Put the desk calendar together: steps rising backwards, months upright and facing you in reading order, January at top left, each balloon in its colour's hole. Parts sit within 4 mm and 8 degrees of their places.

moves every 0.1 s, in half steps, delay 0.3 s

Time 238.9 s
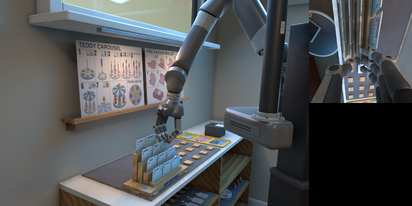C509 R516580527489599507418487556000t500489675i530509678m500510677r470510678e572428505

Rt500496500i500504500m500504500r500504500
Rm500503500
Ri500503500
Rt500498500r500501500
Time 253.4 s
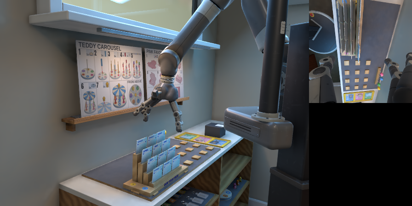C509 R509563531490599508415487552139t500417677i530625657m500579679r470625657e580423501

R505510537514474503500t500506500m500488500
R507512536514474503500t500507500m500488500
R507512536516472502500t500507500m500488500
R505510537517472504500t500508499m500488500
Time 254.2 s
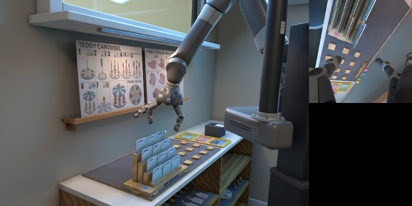C509 R511568547479595523403477509093t500435676i530625657m500551678r470625657e579424504

R505510537514474503500t500510500m500488500
R508512538515474504500t500510500m500488500
R508512538515474504500t500511500m500490500
R506510534514474503500t500512500m500495500
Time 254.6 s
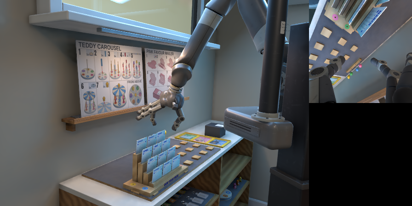C509 R513571556472592528404476486069t500445676i530625657m500537678r470625657e577426505

R505510537516472502500t500512500m500497500
R506510539517472504500t500512500m500498500e451518482
R506510539514474503500t500512500e456520495
R507510541514474503500t500502499m500496499e466522506
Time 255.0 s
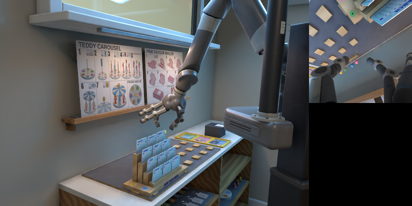C509 R514574564464588531410476463047t500458676i530625657m500528678r470625657e570428503

R507510541516472502500t500503499i500496504m500492498r500498502e472522516
R507512541515472500500t500502500i500500501m500500501r500500499e477522523
R507512541513472501500t500504500i500499501m500498500r500499500e480524528
R507512541512472502500t500502500i500501499m500504501r500502498
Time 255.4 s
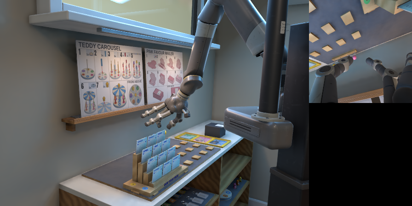C509 R515576573455584532421480442035t500466676i530624657m500524677r470624658e562433504

R507510541513472499500t500504500r500503497
R507512541513472499500i500502498r500503497
R505512541513472499500r500505496
R507512541512472497500i500503497r500503497
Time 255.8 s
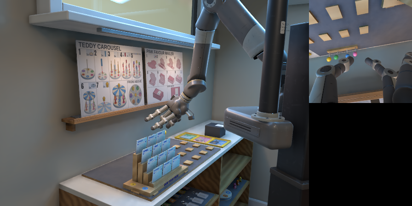C509 R516579582449581530436487424033t500469676i530623659m500525678r470621661e558438511

R507512541510472498500
R507512541510472498500r500505496
R508512543512472497500r500505496
R505510541512472497500
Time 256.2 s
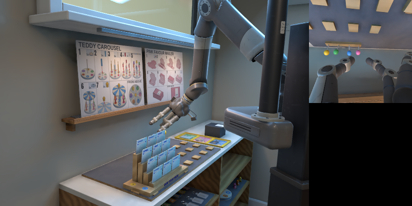C509 R517581591444579525454495411031t500471676i530622659m500526678r470619662e557444519

R504512540512472497500r500503497
R507512541512472497500
R507512541512472497500
R505510541512472497500
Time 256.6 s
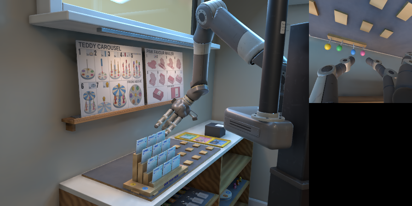C509 R519584600442579519475505403031t500472676i530622659m500526678r470624658e556451527

R505512541512472497500
R505512541510472498500e497538532
R508510543512472497500
R505510541512472497500
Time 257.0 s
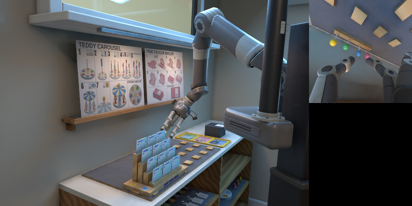C509 R520587609440579513497514401031t500472676i530622659m500526678r470625657e556458535

R504512540512472497500
R502516540512472497500
R502518539510474498500
R492524527506482499500
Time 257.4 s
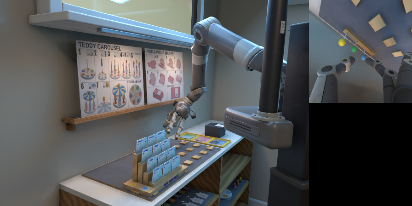C509 R521589618440580506520522404031t500472676i530622659m500526678r470625657e556466542

R485528515504492500500
R485520505
R492506501502500499500
hold
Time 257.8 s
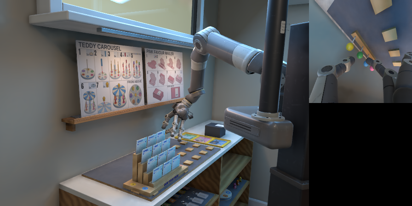C509 R519595624441580501534526410031t500472676i530622659m500526678r470625657e557475548

hold
hold
hold
hold
R497506497503500501500
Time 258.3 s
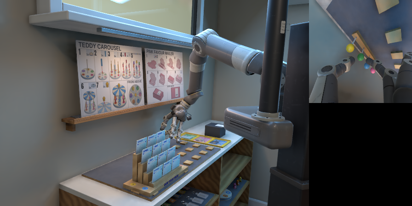C509 R518596624441581502534527410031t500472676i530622659m500526678r470625657e557476548

R489514496
R485518496504500500500
R486518497504500500500
R489516500
R493510503
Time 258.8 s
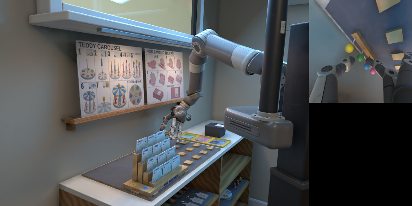C509 R517598624440580503534528410031t500472676i530622659m500526678r470625657e555477547

R496506502502500499500
hold
hold
hold
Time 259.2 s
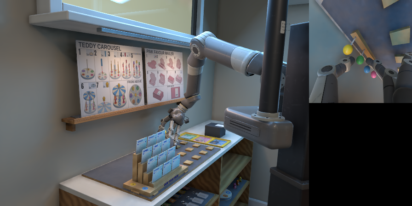C509 R514601624440580504534530411031t500472676i530622659m500526678r470625657e554479547

R500500500t500508500i500502498m500495500
Rt500510500
Rt500504500m500495500
Rt500505500i500503497m500495500
Rt500501500m500497499
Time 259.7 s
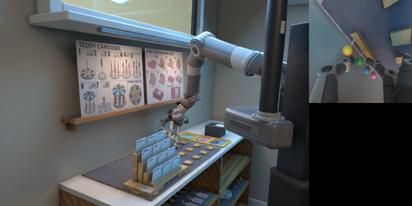C509 R514601624441580505534530411026t500475676i530622660m500524678r470625657e554479547

Rt500506498i500501499m500492497r500496504
Rt500509496i500497502m500486494r500493506
Rt500510496i500493505m500485494r500493506
Rt500510496i500493505m500484494r500492506
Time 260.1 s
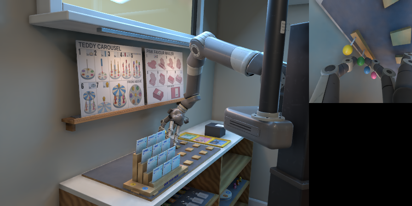C509 R514601624441580505534530411019t500478676i530621660m500521678r470625657e554479547

Ri500496503r500492506
Ri500499500r500492506
Ri500501499r500492505
Rr500492505
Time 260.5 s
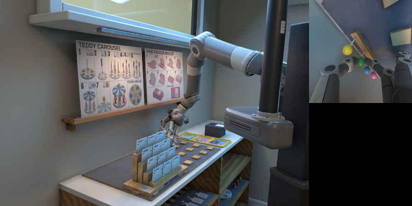C509 R514601624441580505534530411017t500480675i530608670m500520678r470616664e554479547

R498498501499500498500i500503498r500493504
R496496500499500492500r500492504
R494492501498500490500
R491486500500500489500r500494503
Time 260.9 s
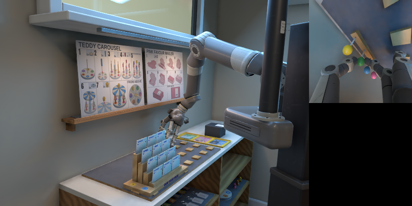C509 R514601624441580504534530411017t500480675i530604673m500520678r470606671e554479547

R496482502r500494502
R498478501
R500478500499500498500
R500480500
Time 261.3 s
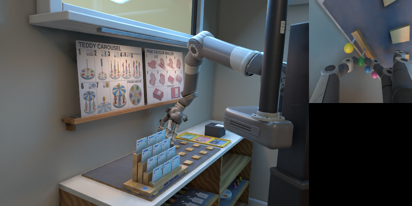C509 R513599624447584504536527411017t500480675i530604673m500520678r470598675e551478544

R499488498
hold
hold
R509492490500498500500
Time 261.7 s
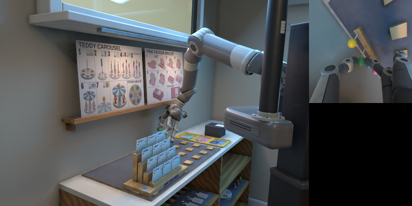C509 R513594624447585504536526411017t500480675i530604673m500520678r470594676e551475543

R517486473500496500500
R517488444500488500500
R511494421498480501500
R506498408497476499500e490468467
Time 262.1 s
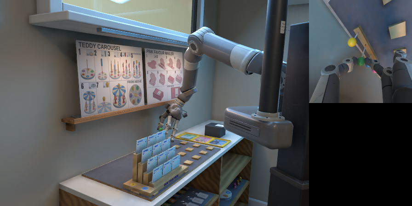C509 R514593622447585503537526411017t500480675i530604673m500520678r470594676e551472542

R508498403499474498500e486468463
R506498399499474498500e488468464
R506500399497474499500e491470465
R506500399497474499500
